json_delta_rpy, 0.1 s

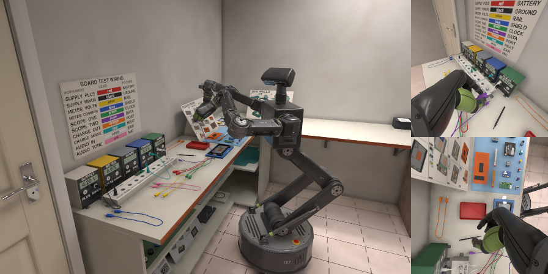R 516 -199 237, 68 28 -68, -55 -41 -73, 12, tips 15 28 124, 15 66 125, 6 43 74, -10 41 66, -21 39 59. L 539 22 271, 44 -46 -77, -74 -68 -1, 1, tips 16 -36 124, 16 -58 126, 7 -45 63, -10 -43 56, -22 -41 51. Base. Camera 573 1517 665, -6 -95 -32, -100 7 -2

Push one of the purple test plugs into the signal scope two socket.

{"right": {"position": {"x": -2.6, "y": -0.2, "z": 0.2}}, "left": {"position": {"x": -4.3, "y": 2.1, "z": 19.4}, "rotation": {"roll": -0.7, "pitch": -0.9, "yaw": -1.0}, "grip": 0.00}}
